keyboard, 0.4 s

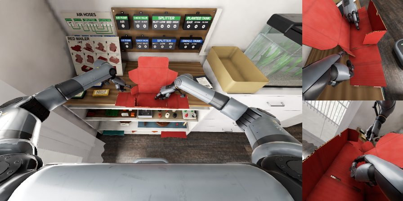R 97 612 446, -1 100 0, -98 -1 18, 0, tips 35 77 95, 30 110 121, 6 40 65, -13 38 59. L -234 569 478, -29 94 -15, -84 -33 -44, 0, tips 34 -82 88, 34 -145 92, 6 -40 64, -13 -38 59. Base. Head 0 55. Camera 1423, 0 82 58, 100 0 0

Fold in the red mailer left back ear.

L> d40 r7 s33 q8 index -2 7 9
